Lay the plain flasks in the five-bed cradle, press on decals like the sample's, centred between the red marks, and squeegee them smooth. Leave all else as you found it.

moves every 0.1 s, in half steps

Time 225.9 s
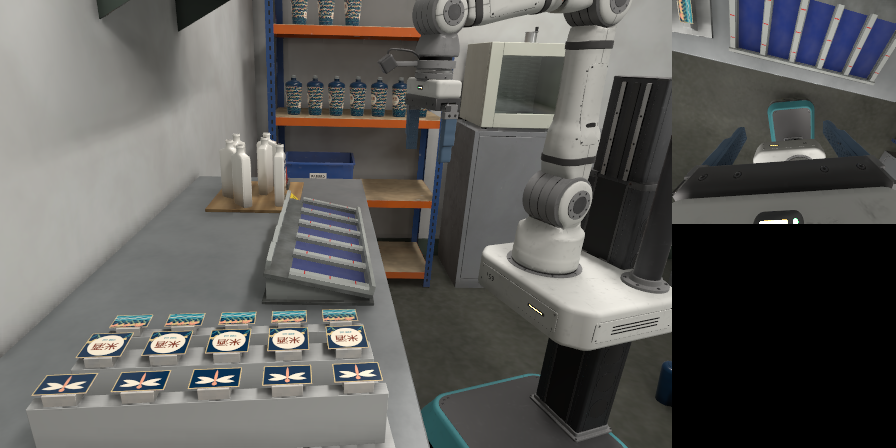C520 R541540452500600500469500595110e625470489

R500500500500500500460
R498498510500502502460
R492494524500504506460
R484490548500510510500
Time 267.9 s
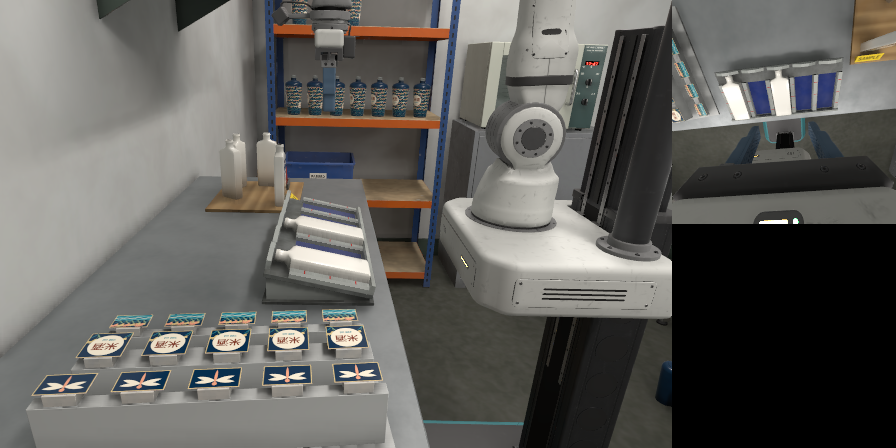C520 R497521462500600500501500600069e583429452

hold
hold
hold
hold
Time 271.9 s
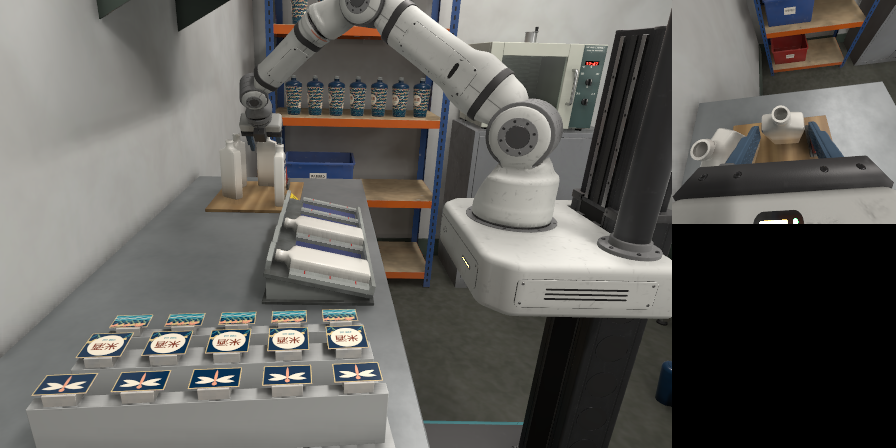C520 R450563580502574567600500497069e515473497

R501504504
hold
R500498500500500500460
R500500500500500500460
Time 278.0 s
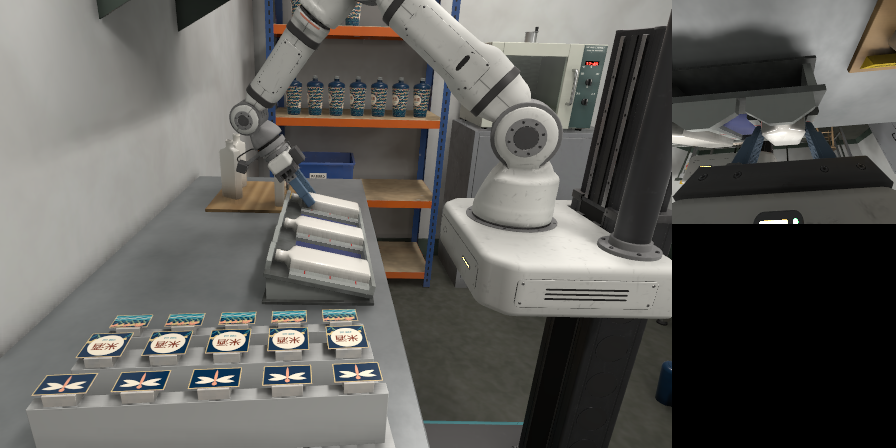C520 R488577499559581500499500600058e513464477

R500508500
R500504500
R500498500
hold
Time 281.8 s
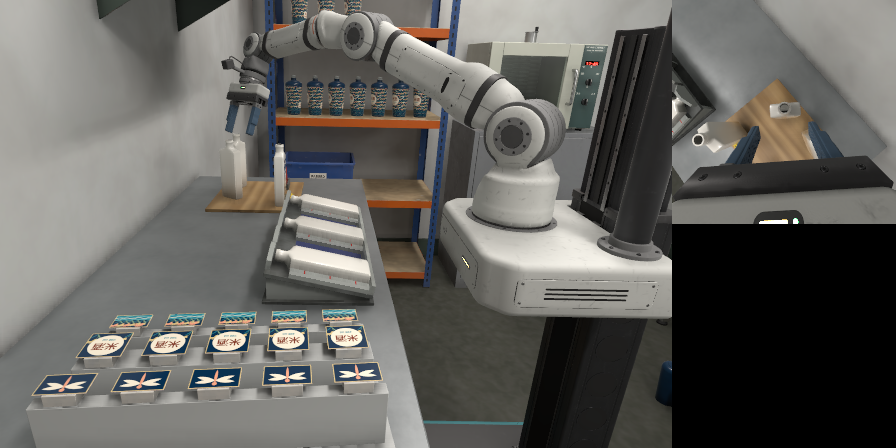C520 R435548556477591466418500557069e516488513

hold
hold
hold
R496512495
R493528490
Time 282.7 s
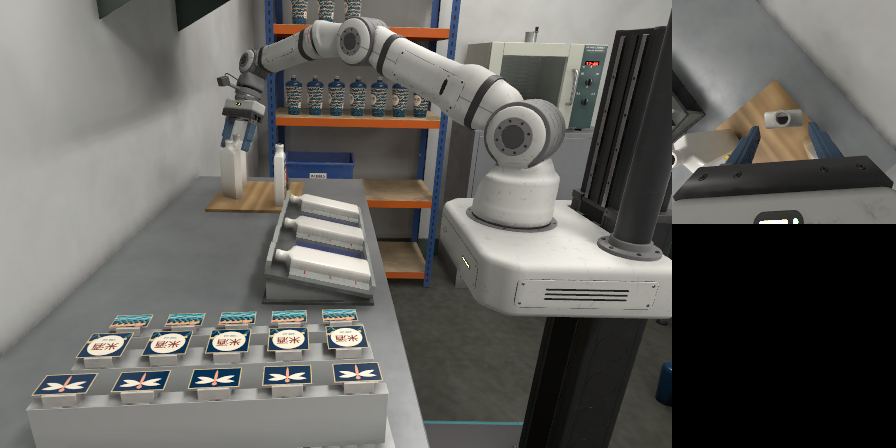C520 R432559552477591466418500557069e514491512

R494526489
R496514495
R499506496
hold
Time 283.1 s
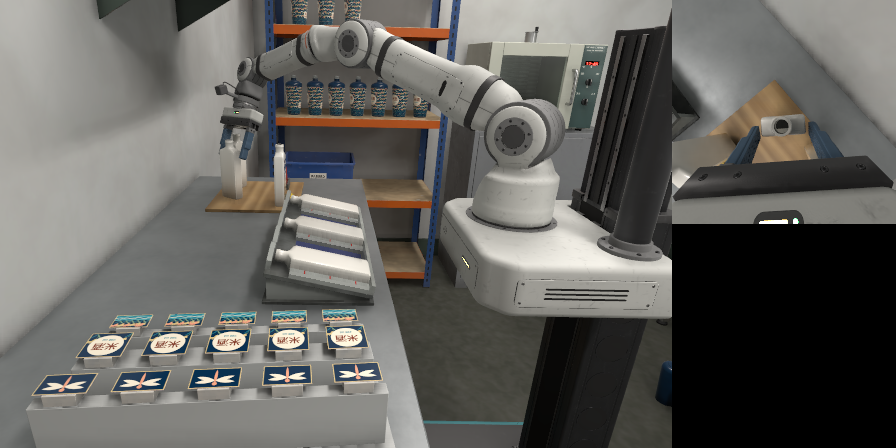C520 R431564551477591466418500557069e513492511

R500498500
R501498502501500502460
R500500500500500500460
R500498500500500500460
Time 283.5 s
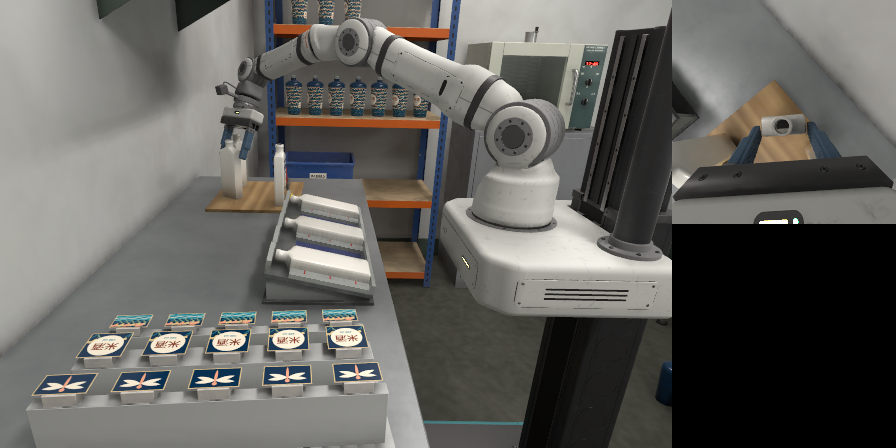C520 R431563551477591466418500557061e513492511

R500500500500500500460
R500500500500500500490
R500500500502500499490
R500500500502500499490
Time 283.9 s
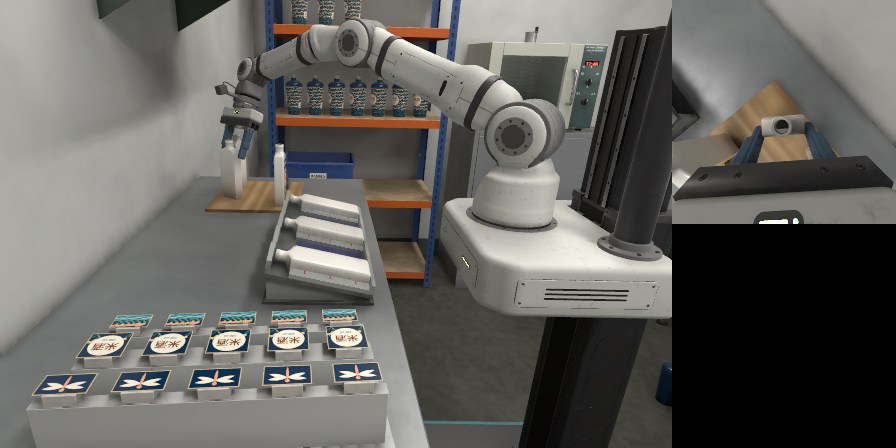C520 R431563551477591466418500557058e513492511

hold
hold
hold
hold
R500492500
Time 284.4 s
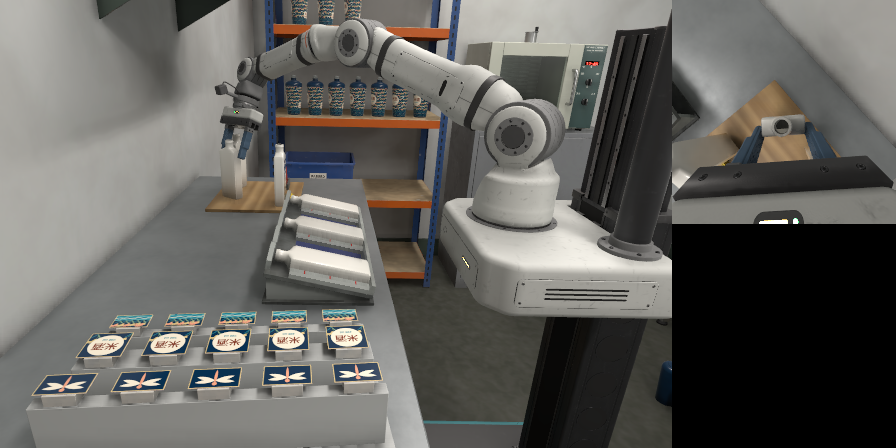C520 R431563551477591467418500557058e513492511

R502480499
R503458495
R509444489500502500500
R522440472503504495500
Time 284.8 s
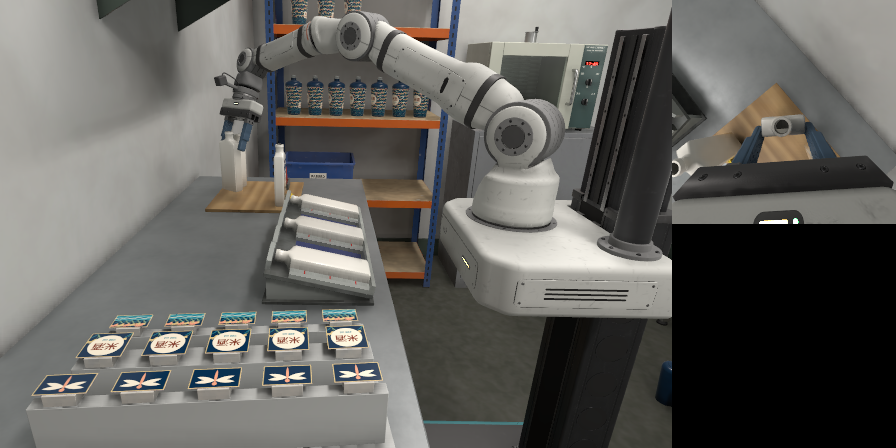C520 R431556550477592467418500557058e514487510

R536446455505506490500
R549456436506508487500
R558470425508508485500
R562474417509510482500
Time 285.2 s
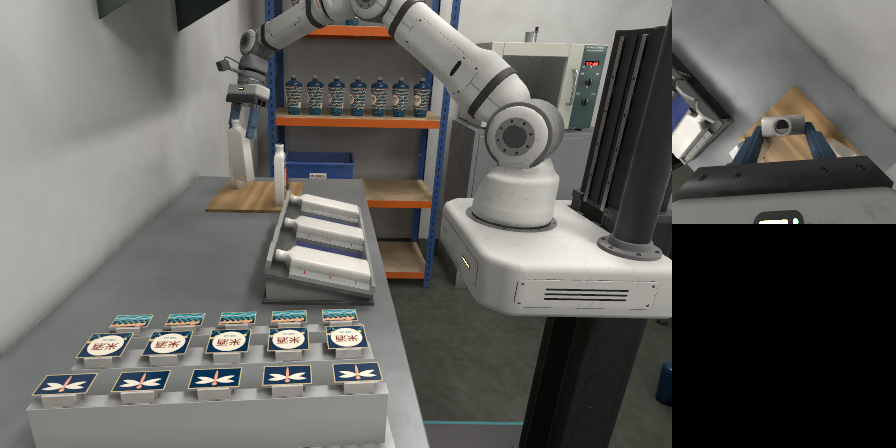C520 R441547537483595473422504562058e521467499

R563476416509510482500
R564476418507510483500
R562476419507510483500
R562474419507510483500
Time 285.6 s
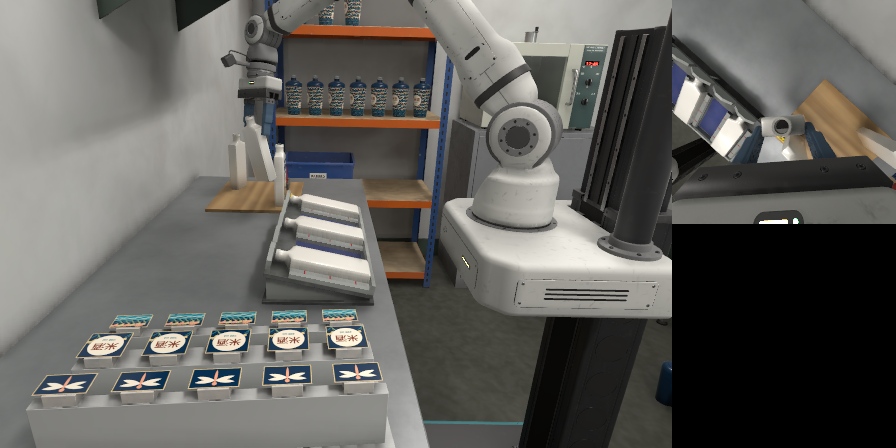C520 R455543519494598480428509568058e531451485

R562474417509510482500
R562476417509510482500
R560482418509512482500
R553494416512514477500
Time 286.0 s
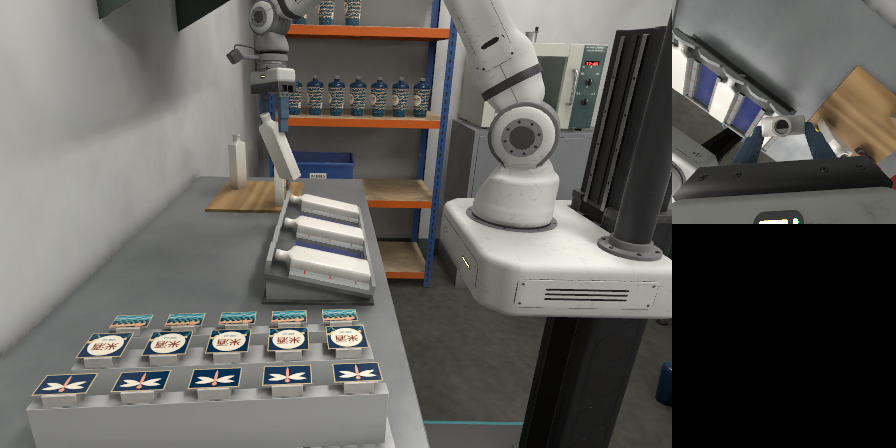C520 R468538501505599487435513575058e540442472

R548508413514518470500
R541522411516522465500
R539530412519524462500
R538534410521524462500
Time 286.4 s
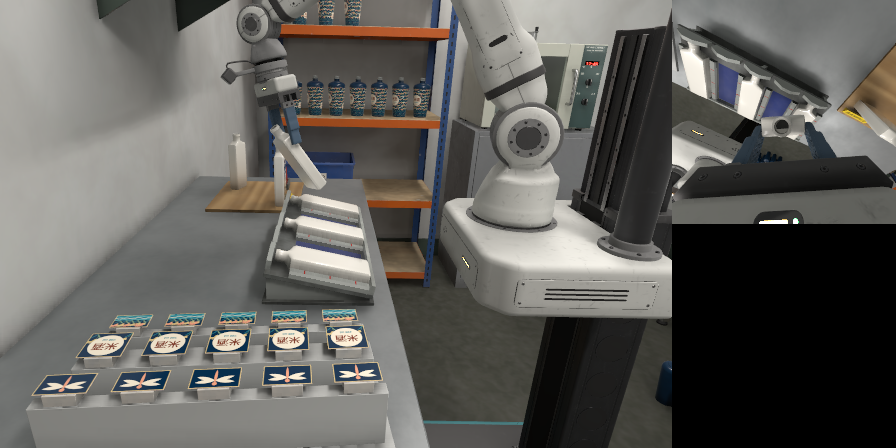C520 R477542482527596497451516586058e539441463

R538534408519524462500
R538534408519524462500
R538534408519524462500
R536532409521524462500
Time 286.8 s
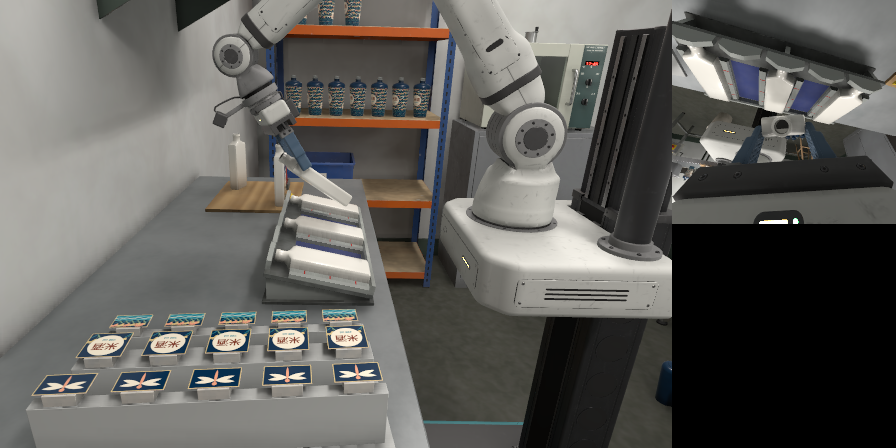C520 R485550462553585504472514595058e528446455

R534532409519524462500
R532534416518524465500
R525538429515522468500
R513544450511516475500
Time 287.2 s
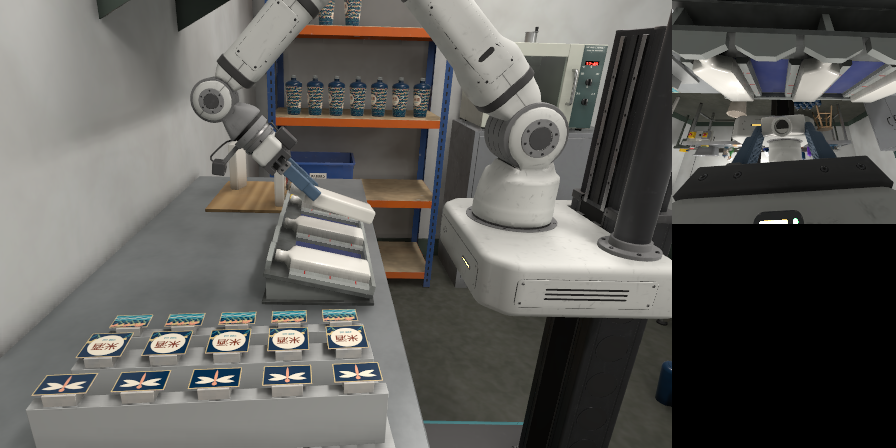C520 R492558444574567504491505599058e516456446

R502550472507512483500
R494550487505508490500
R492548496504504492500
R494538500503502495500
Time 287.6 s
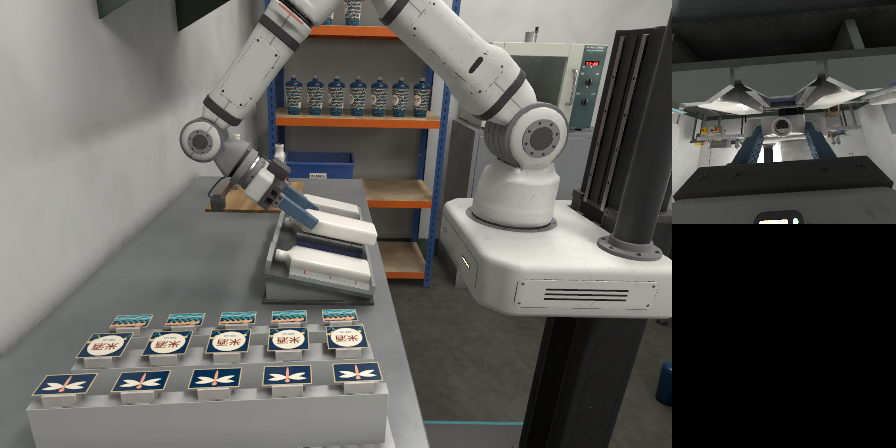C520 R491568440580560502497501600058e507466444

R496524501501502497500
R498510501
hold
hold
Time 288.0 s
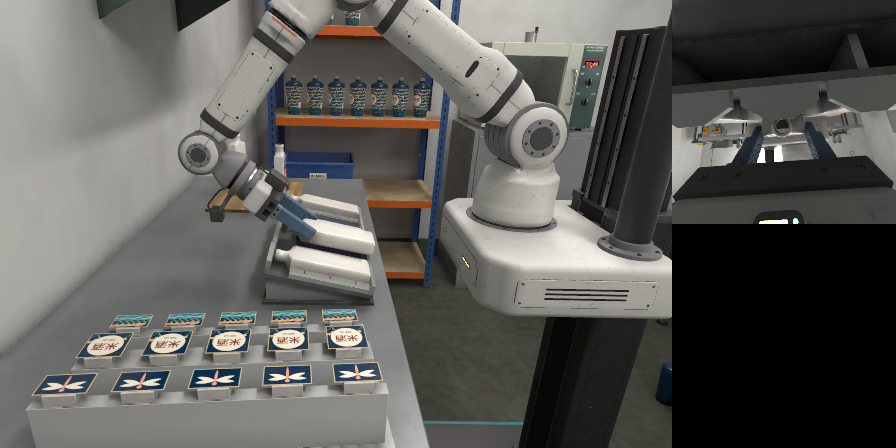C520 R490572440581559502498500600058e505469444

hold
R500498500501500497500
R496500501
R492502501499502498500
R489502499
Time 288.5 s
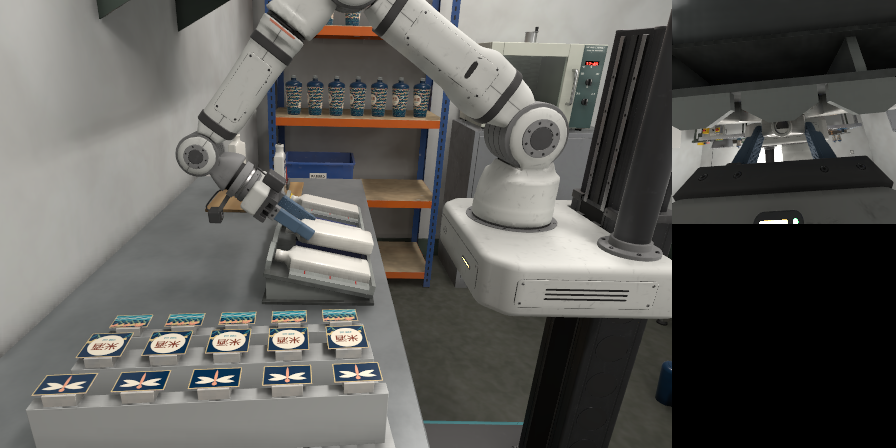C520 R490572441581559502498499600058e504470444

R491502499
R494504500
R494506500499500498500
R496508501
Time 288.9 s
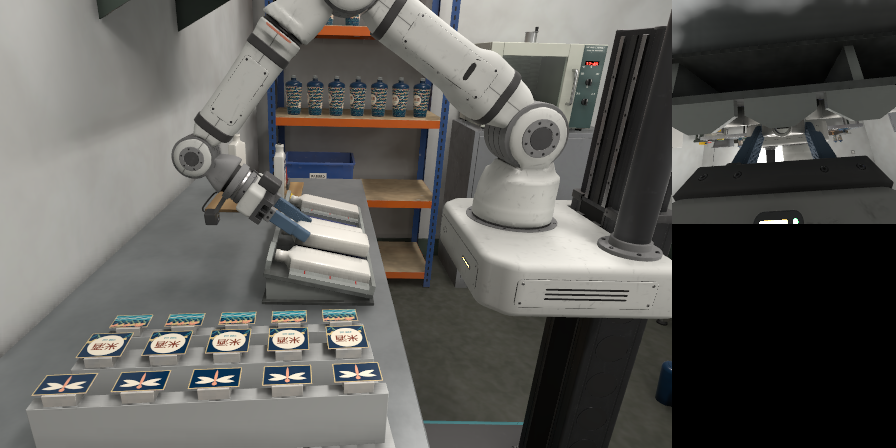C520 R488573440581558501499500600058e503472444

R500508500
R500508500
R500508500
R500510500
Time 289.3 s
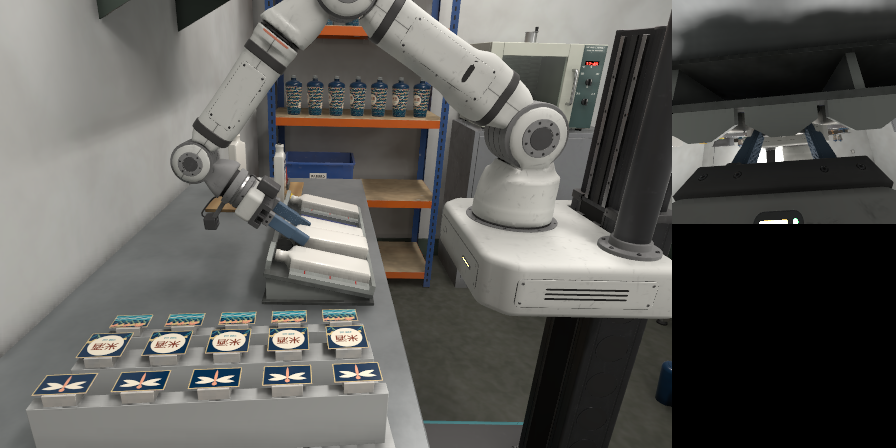C520 R487575441582557501499500600058e501474444

R500514500
R502496499
hold
hold
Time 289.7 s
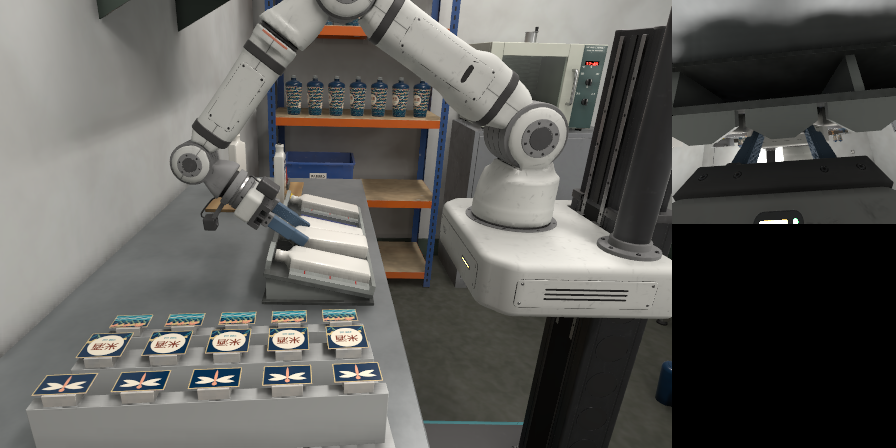C520 R487575440581558501499500600058e502473444

R500498500499500498500
hold
hold
R500498500500500500500
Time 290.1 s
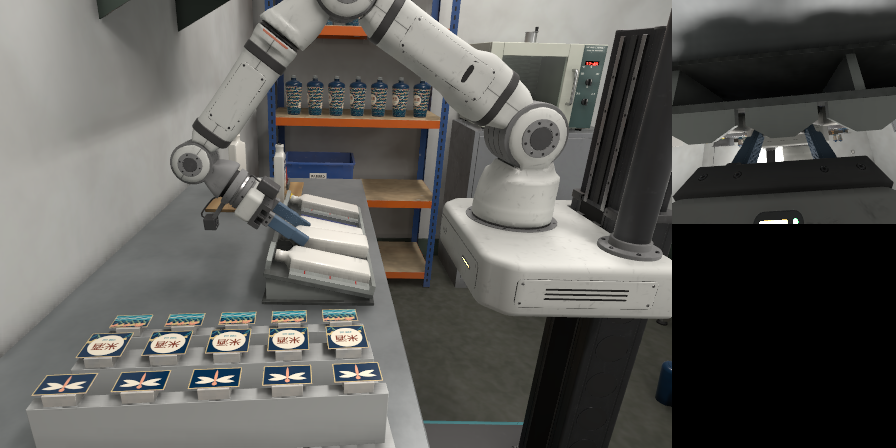C520 R487575440582558500499501600058e502473444

R498498501501500502500
R496500499501502504500
R498504501499502504500
R500508500
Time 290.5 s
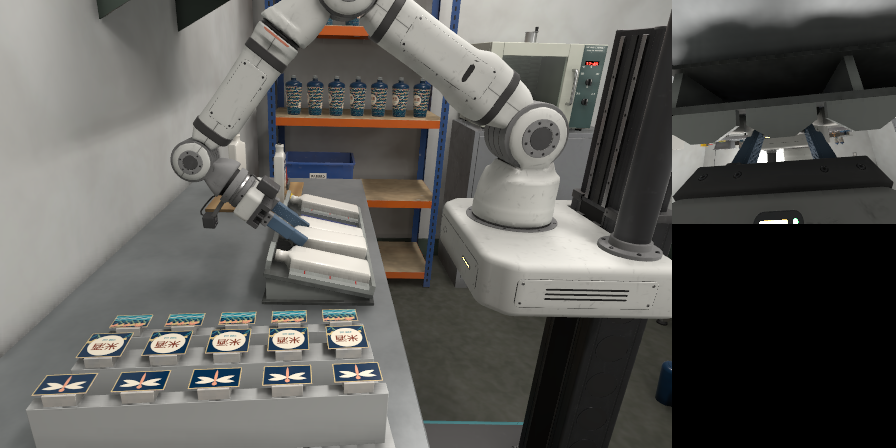C520 R487576440580560500500500600058e502473445

R502508499501500502500
R502508499
R502506499500500500500
R503506501
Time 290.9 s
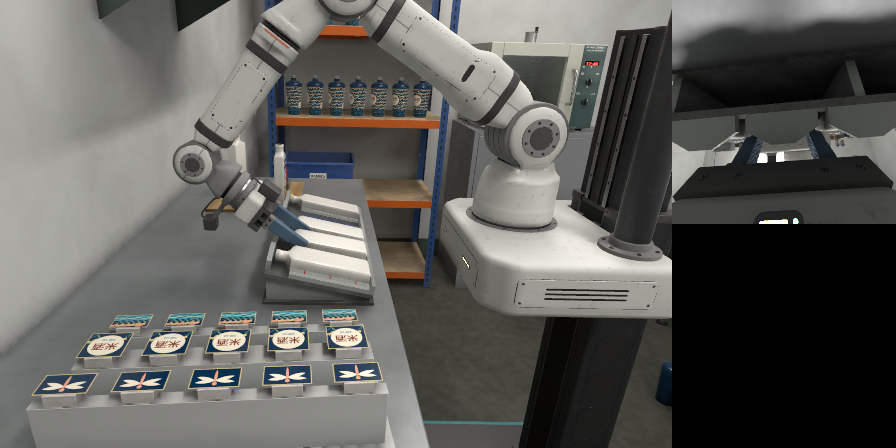C520 R487577440579561500500501600058e502473444

R500498500
hold
hold
hold
hold
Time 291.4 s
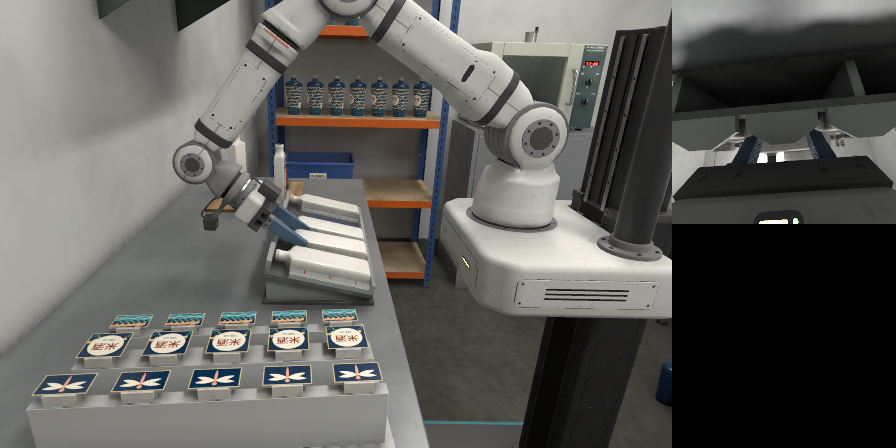C520 R487577440579561500500500600058e502473444

hold
R500500500500500500510
R500500500500500500508
hold
hold
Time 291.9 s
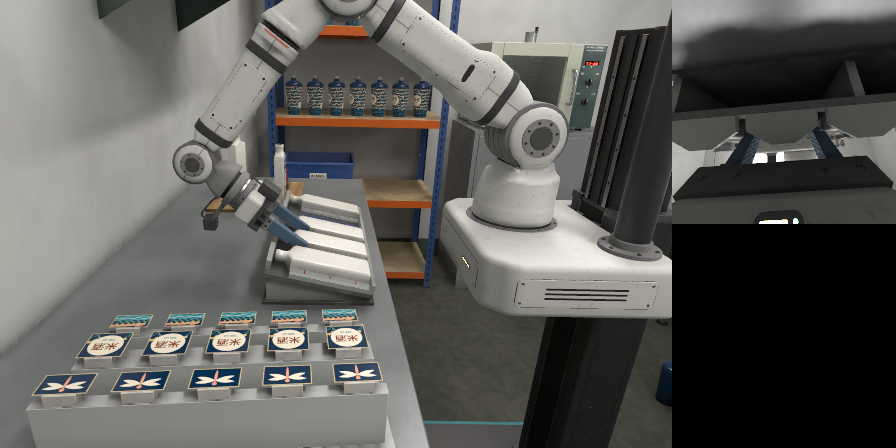C520 R487577440579561500500500600066e502473444

R503494501
R504484501
R502472506501500502503
R499462515501500504500
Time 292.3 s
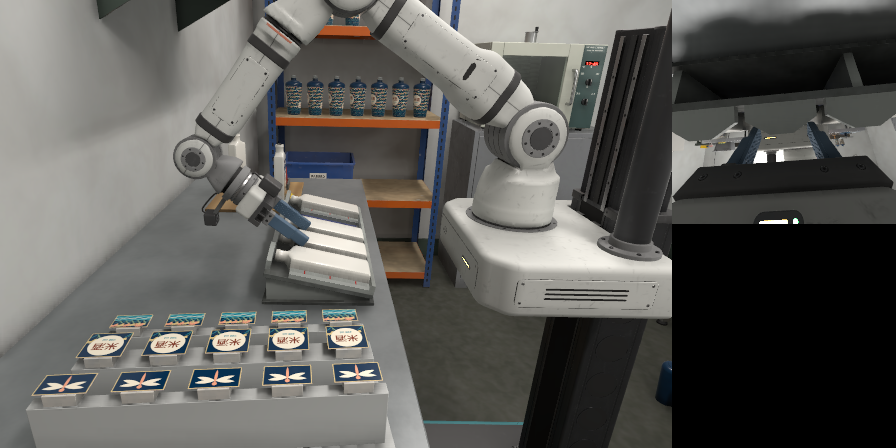C520 R487574441579561500500500600066e504471445

R486460534501502508500
R468466559502502512500
R452472579502502518500
R441480591503504522500
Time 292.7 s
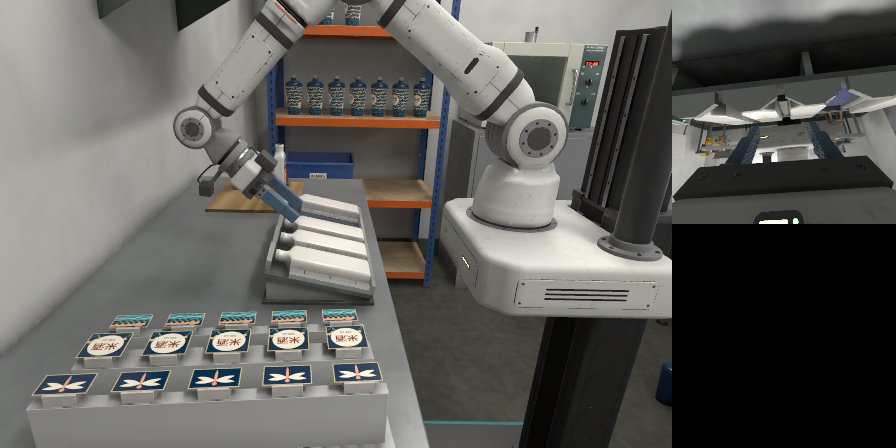C520 R481567452573568500501499600069e507465451

R437482598504504524500
R436484601505502523500
R435482599505502523500
R435482597504502524500
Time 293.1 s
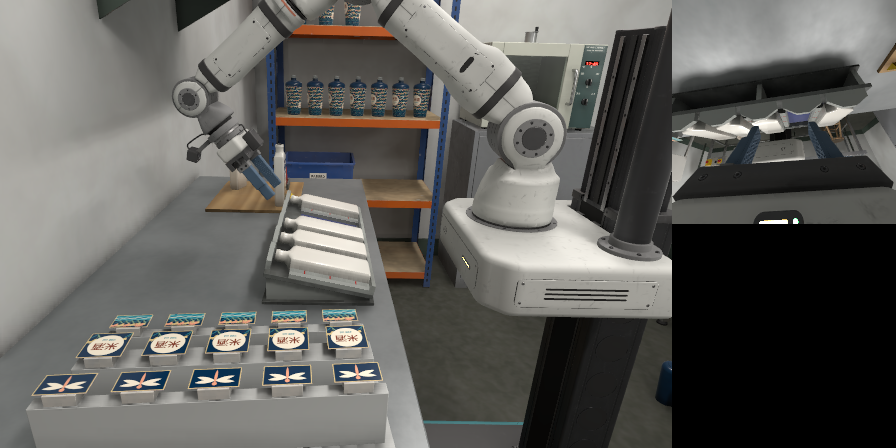C520 R468563474560580500505497600069e508465462

R435482599504504524500
R437484598504504524500
R443486598505504528500
R452488598506504532500
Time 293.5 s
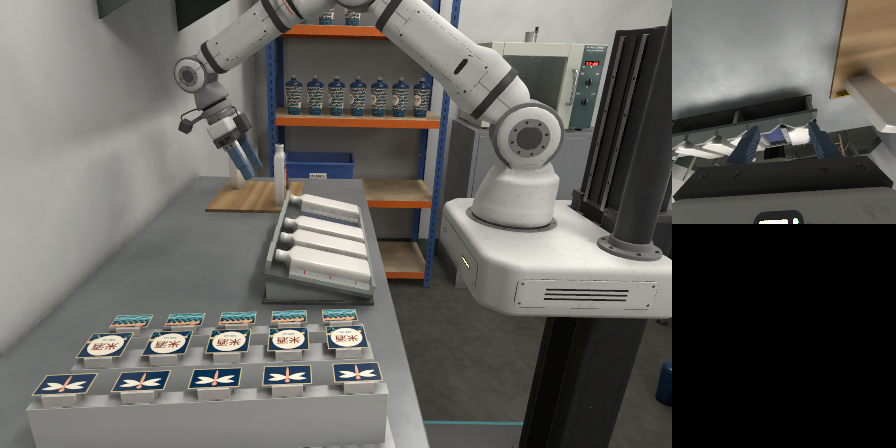C520 R454559495544590500509495600069e509467472

R464490598507504535500
R474494597507506542500
R483494596507506546500
R485492597507506546500
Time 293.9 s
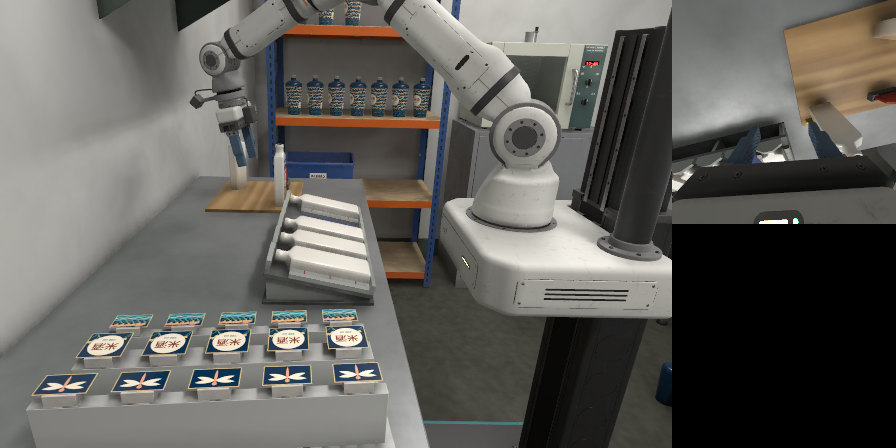C520 R448558516516599504514494599069e516462480

R485492597508506546500
R485494595508508546500
R485492595508508546500
R485490597507506546500
